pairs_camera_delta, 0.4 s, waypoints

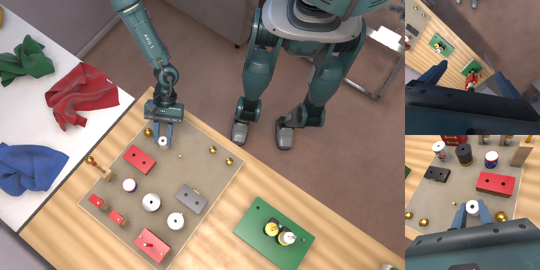R -122 16 999, -10 90 44, -99 -13 6, 26. L 488 37 464, 0 34 94, 99 10 -4, 110. Base. Camera 1767, 0 -34 -94

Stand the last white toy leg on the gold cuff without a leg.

R: position x=+20 y=-4 z=-41 rotation rx=+0.2 ry=+0.0 rz=+0.0 grip=-8 | L: position x=+0 y=+0 z=+0 | base forward=+0 left=+0 turn_left=+0.0
